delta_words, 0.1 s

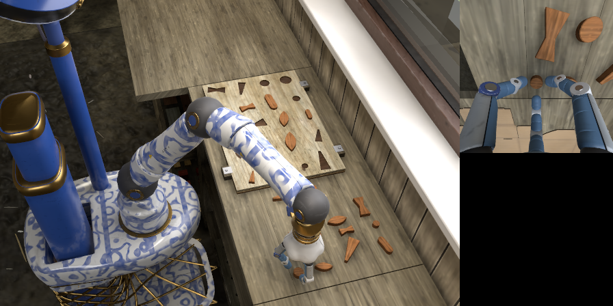R 163 1108 616, 0 100 1, 96 0 -26, 35, tips 0 -26 146, 22 13 147, -22 13 147. Base. Camera 1943, 0 75 66, 100 0 0

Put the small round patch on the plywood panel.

R down 3 open 1t500500500i500500500m500500500 B500500500
